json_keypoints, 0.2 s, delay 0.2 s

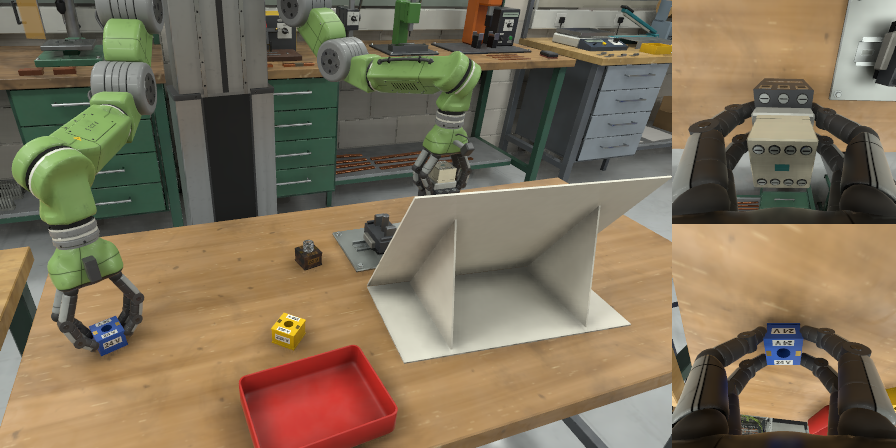R 576 -373 25, 21 5 -98, -24 97 0, 34, tips 18 -25 146, 18 25 146, -18 24 146, -18 -26 146. L 455 345 82, 0 0 -100, -14 -99 0, 49, tips 18 31 146, 18 -34 146, -18 -34 146, -18 31 146. Base. Camera 1198 -315 536, -76 41 -50, 45 89 4
{"right": {"points": [550.4, -379.7, 142.1, 582.5, -399.8, 25.0, 569.4, -347.1, 25.0], "thumb": [18.4, -25.3, 146.1], "index": [18.4, 25.0, 145.8], "middle": [-18.4, 24.2, 145.7], "ring": [-18.4, -26.1, 146.1]}, "left": {"points": [454.9, 344.9, 202.2, 449.9, 310.7, 82.2, 459.4, 379.1, 82.2], "thumb": [18.5, 31.2, 146.0], "index": [18.4, -33.7, 146.2], "middle": [-18.4, -33.5, 146.2], "ring": [-18.4, 31.5, 146.1]}, "base": [0.0, 0.0, 0.000]}

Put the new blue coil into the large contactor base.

{"right": {"points": [549.8, -378.3, 184.2, 580.1, -391.0, 67.1, 570.7, -352.9, 67.1], "thumb": [18.4, -4.8, 138.5], "index": [18.4, -3.5, 134.3], "middle": [-18.4, -3.6, 134.5], "ring": [-18.4, 3.1, 134.4]}, "left": {"points": [454.7, 344.7, 203.6, 450.8, 317.9, 83.7, 458.3, 371.5, 83.6], "thumb": [18.4, -1.8, 132.4], "index": [18.4, 14.3, 123.6], "middle": [-18.4, 14.5, 123.5], "ring": [-18.4, -14.7, 123.6]}}
